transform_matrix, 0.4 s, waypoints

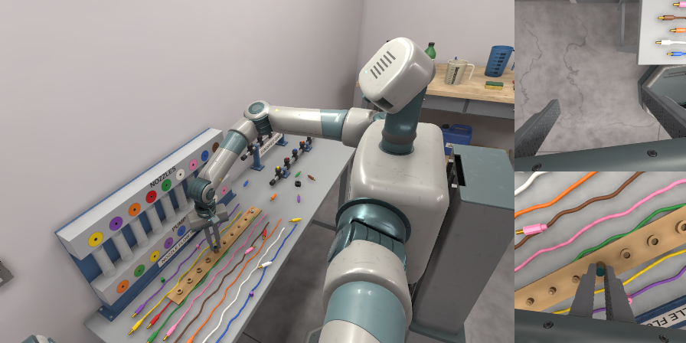R 584 26 41, 0 0 -100, 70 71 0, 14. L 397 602 260, 0 0 -100, 0 -100 0, 128. Base. Camera 76 613 876, 38 -73 -57, -91 -40 -9
right matrix: -0.711 0.703 0.002 0.584 0.703 0.711 -0.001 0.026 -0.002 0.000 -1.000 0.041; gripper: 0.014
left matrix: 1.000 0.001 -0.002 0.397 0.001 -1.000 -0.002 0.602 -0.002 0.002 -1.000 0.260; gripper: 0.128
base: 0.000 0.000 0.000

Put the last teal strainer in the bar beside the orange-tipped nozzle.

right matrix: -0.769 0.639 0.003 0.575 0.639 0.769 -0.002 -0.023 -0.003 0.001 -1.000 0.076; gripper: 0.010
left matrix: 1.000 0.001 -0.001 0.397 0.001 -1.000 0.000 0.603 -0.001 0.000 -1.000 0.261
